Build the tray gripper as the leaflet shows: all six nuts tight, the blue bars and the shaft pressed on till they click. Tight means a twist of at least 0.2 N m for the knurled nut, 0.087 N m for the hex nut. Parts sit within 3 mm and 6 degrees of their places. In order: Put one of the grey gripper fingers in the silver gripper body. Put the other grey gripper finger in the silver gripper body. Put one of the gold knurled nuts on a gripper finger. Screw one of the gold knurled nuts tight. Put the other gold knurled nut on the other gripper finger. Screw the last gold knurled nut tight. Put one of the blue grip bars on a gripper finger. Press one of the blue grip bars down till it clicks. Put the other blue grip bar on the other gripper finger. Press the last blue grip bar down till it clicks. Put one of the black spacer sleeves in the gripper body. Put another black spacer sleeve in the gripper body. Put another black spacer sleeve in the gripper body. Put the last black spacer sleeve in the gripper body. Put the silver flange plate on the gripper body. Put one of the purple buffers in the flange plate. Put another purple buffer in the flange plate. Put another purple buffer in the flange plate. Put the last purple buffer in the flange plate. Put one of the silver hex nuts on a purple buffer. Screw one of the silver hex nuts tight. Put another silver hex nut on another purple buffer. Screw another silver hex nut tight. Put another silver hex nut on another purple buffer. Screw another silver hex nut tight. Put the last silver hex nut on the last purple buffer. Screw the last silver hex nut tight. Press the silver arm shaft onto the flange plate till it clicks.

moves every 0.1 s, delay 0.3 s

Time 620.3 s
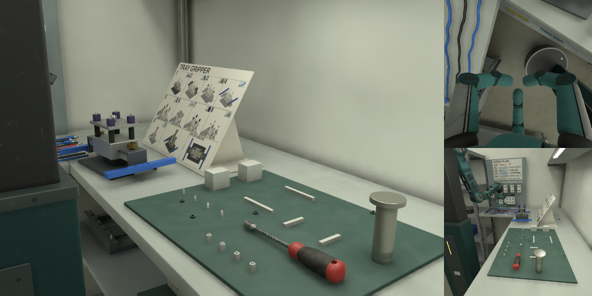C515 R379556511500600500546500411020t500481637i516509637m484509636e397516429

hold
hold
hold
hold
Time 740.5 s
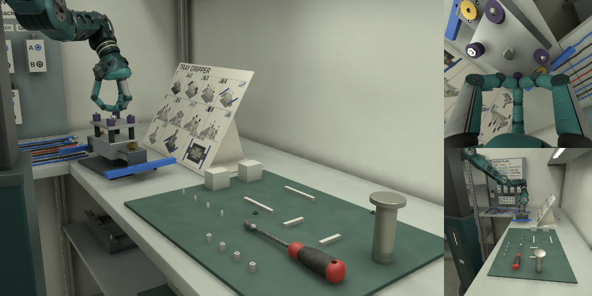C515 R426551550501600500429500570005t500489636i509505636m491505636e402485497

hold
hold
Rt500502499i498498498m502498498
R499501500500497501500t500501500i499500500m501500500
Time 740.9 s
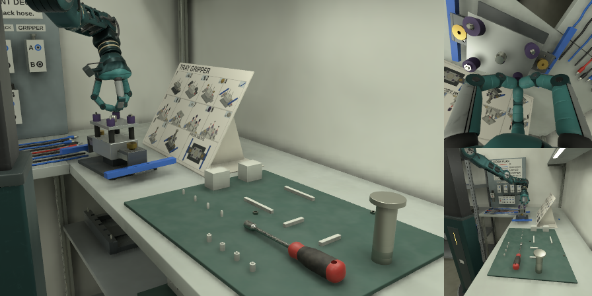C515 R426551550501600500449500586005t500489636i509505636m491505636e405475503

R499501501500484501500t500499500i501500500m499500500
R499501500500470500500t500498500i502501500m498501500
R499501500500460500500t500497500i503501500
R499501500500452500500t500497500m497501500
R500501501500445500500i502501500
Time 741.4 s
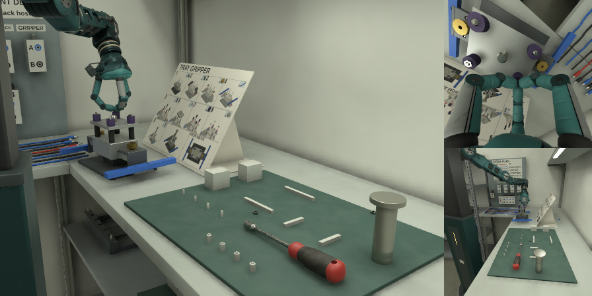C515 R426551550500600500437500578006t500489636i510506636m490506636e404478502

R501500500500442499500
R501499499500441499500
R500500499500441500500
R501500499501441500500
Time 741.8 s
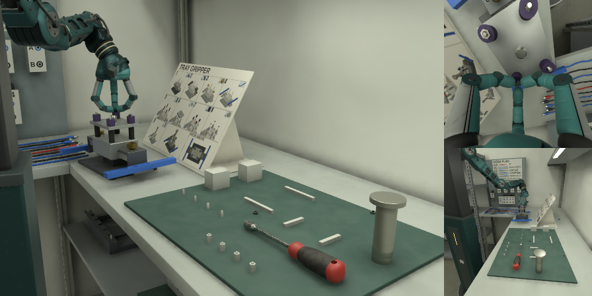C515 R426552551499600500402500520012t500485636i512507636m488507636e400494490

R501500500501442500500
R501500500501446500500
R501499500501465500500
R501500500
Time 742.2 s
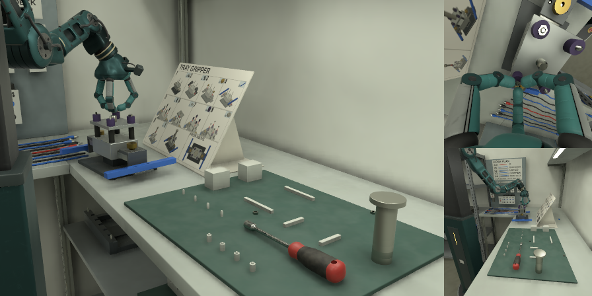C515 R426552550500600499421500439013t500485636i513507636m487507636e399504478

R500500500500498500500
R500501500500500500500t500499500
R500500500
Rt500502500i498499500m502499500
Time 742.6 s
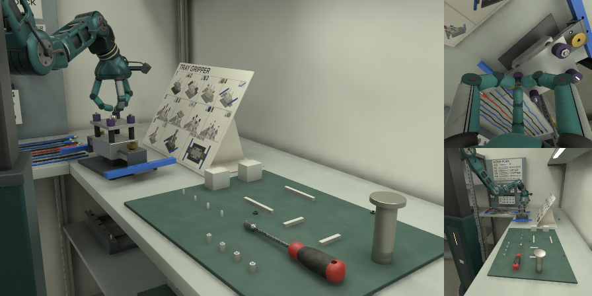C515 R426551550500600500452500412013t500485636i513507636m487507636e402507472

Rt500504501i496498501m504498501
Rt500504501
Rt500504500i496497500m504498500
Rt500505500i500500499m501500499
Rt500500499i498499499m501499499
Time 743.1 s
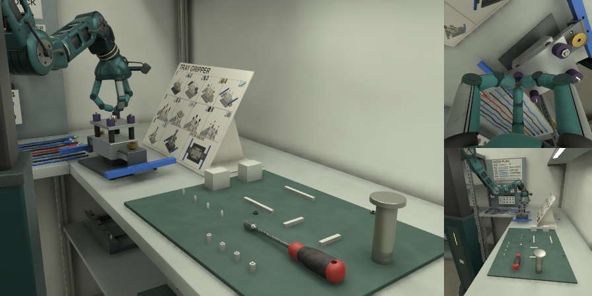C515 R426551550500600500452500412010t500487636i511507636m489506636e402508472

R499501500500504500500t500501498i496497497m504498497
R499502499499523500500t500502497i494496496m505497496
R499501499499544500500m505497497
R499501500500556500500
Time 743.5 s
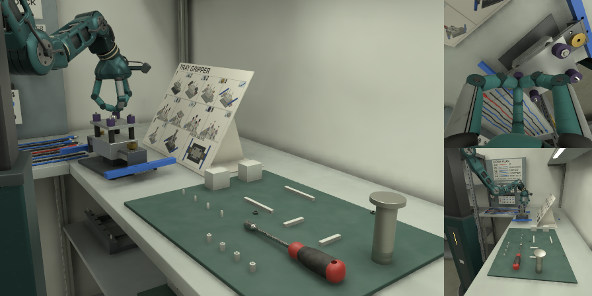C515 R426551551500600500452500413006t500490637i510506637m490506637e402507472

R499502500500559500500
R499502500500560499500
R499502500500560499500
R500502501499559499500
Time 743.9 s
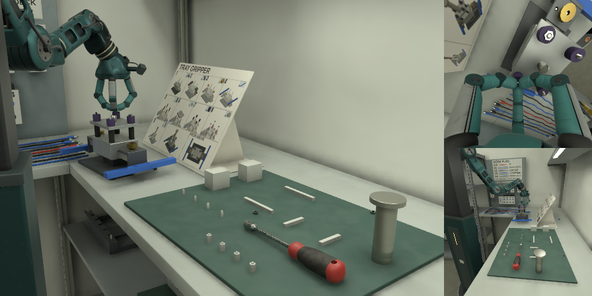C515 R426551550500600500415500447005t500489636i509505637m491505636e400505477

R500501500499557500500
R500501500500551500500
R500501501500544500500
R500501500499538500500
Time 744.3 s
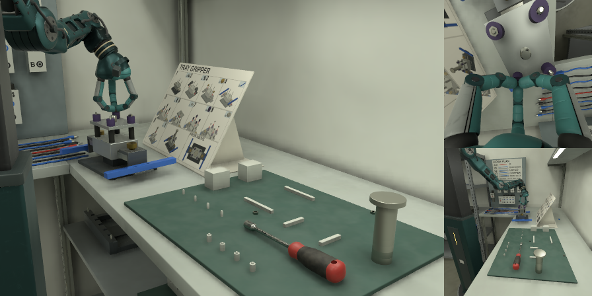C515 R426551550500600500404500528005t500489636i509505636m491505636e400494490

R500501500499524500500
hold
hold
R499501500500500501500
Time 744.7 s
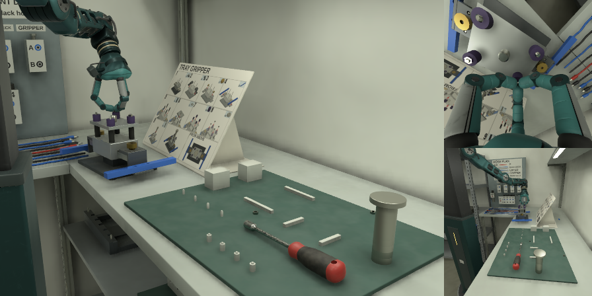C515 R426551550501600500441500581005t500489636i509505636m491505636e404478502

hold
hold
Rt500502499i497498498m503498498
R500502500500497500500t500501499i499499499m501499499
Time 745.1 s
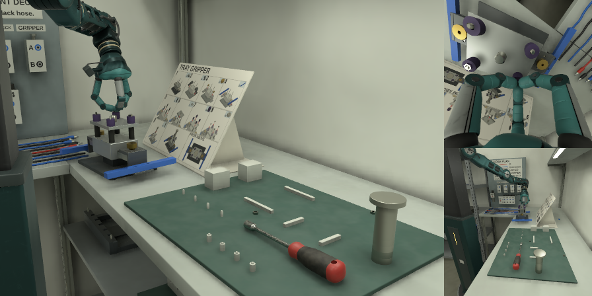C515 R426551550501600500449501586005t500489636i509505637m491505636e405474504

R500502500500484500500t500499500i501500500m499500500
R499502500500470500500t500498500i501501500m499501500
R499502500500461500500t500497500i502501500m498501500
R500501500500452500500t500497500i503502500m497502500
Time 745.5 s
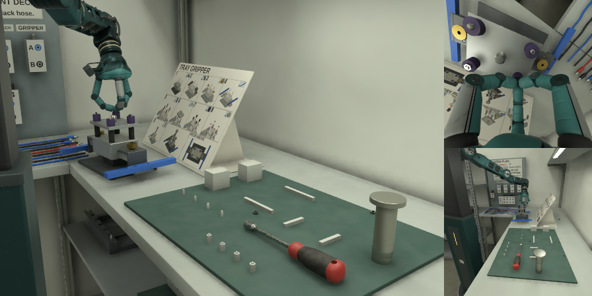C515 R426551550500600499448501585005t500489636i509505636m491505636e405474504

R500500500500445500500
R500500499500441500500
R500500499501441500500
R501500499501441500500
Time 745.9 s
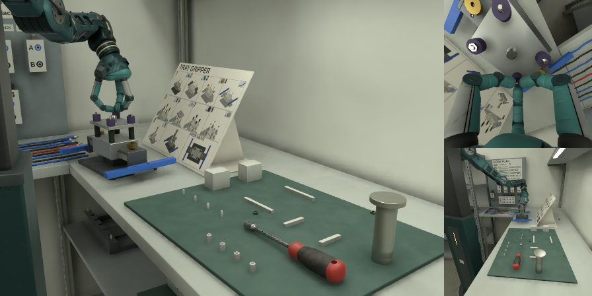C515 R426552551500600499413500549010t500486636i511506636m489506636e401489494

R501499499501442500500t500500501
R501500499501442500500
R501500500501446500500
R501500501501465499500
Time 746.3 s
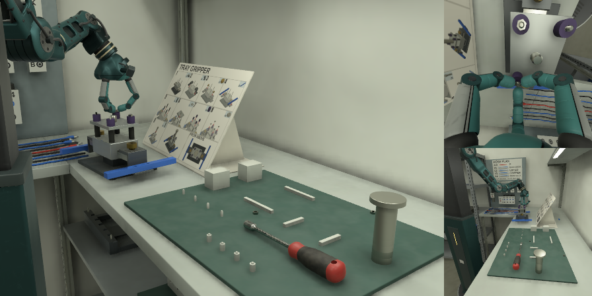C515 R426552550499600499406499467013t500485636i513507636m487507636e399502480

R501499501501486499500
hold
hold
R499501499
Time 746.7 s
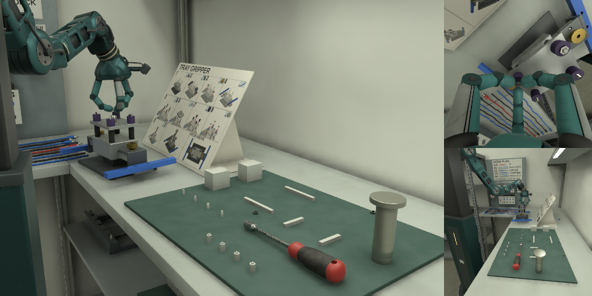C515 R426552551501600500450500414013t500485637i513507636m487507636e401507473

hold
Rt500505500i496498500m504498500
hold
Rt500505500i496498500m504498500
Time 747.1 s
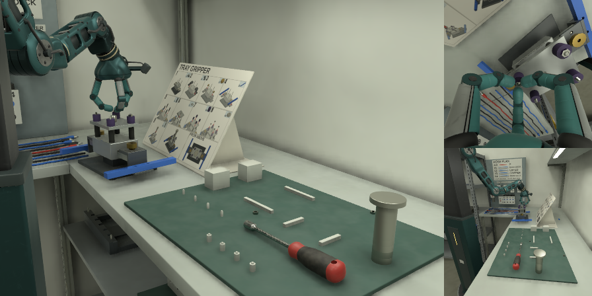C515 R426552550501600500452501413013t500485637i513507636m487507636e402508472

Rt500499500i499500500m504498500
Rt500501499i498499499m501499499
Rt500503497i496498496m503498497
R500501500499513501500i496498497
